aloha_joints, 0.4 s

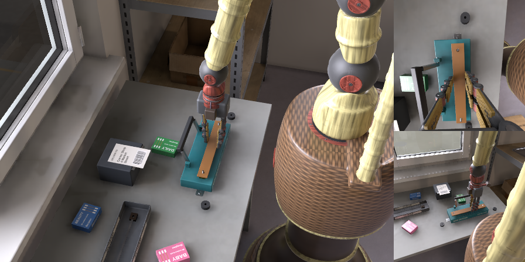R joints 8 6 53 108 0 13 -93, 399 -49 820, 0 0 -100, -100 8 0, 31. Torso joints 262. Camera 233 1126 2098, 13 -68 -72, -99 -17 -1
[0.134, 0.108, 0.932, 1.881, -0.003, 0.221, -1.618, 0.24, 0.262]

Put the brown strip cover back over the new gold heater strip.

[0.135, 0.118, 0.936, 1.873, -0.007, 0.216, -1.616, 0.19, 0.262]
